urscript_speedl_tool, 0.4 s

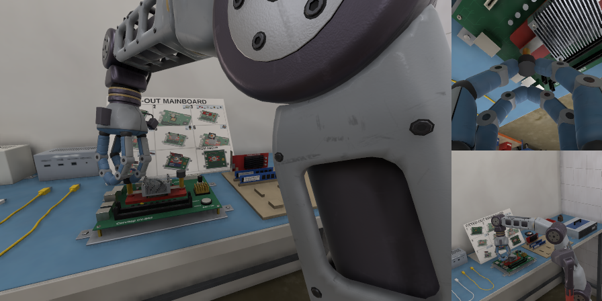R -219 134 351, -7 98 -19, 93 -1 -36, 14, tips 18 -15 146, 18 15 146, -18 5 145, -18 -4 146. Base. Head -19 12. Camera 214, 0 22 98, 100 0 0

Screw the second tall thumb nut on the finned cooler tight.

speedl(in_tool([0.001, -0.004, 0.002, 0.06, -0.02, 0.30]), a=5)
rq_move(255)
set_thumb([0.000, 0.000, 0.000])
set_index([0.000, 0.000, 0.000])
set_middle([0.000, 0.000, 0.000])
set_ring([0.000, 0.000, 0.000])
set_base([0.000, 0.000, 0.000])
set_head([0.00, 0.00])
